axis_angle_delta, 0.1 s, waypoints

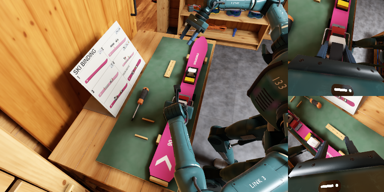R 471 -324 169, 41 49 -76, 77 -64 0, 54. L 398 56 83, 1 -69 -72, -100 -1 -1, 46. Base. Camera 338 536 745, 28 -57 -77, -93 -36 -7

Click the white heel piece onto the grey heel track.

right position: 0.0 0.0 -0.1
left position: 0.0 0.0 0.3; rotation: 0.64 0.76 0.13 0.5; gripper: 3.6
base: 0.0 0.0 0.0
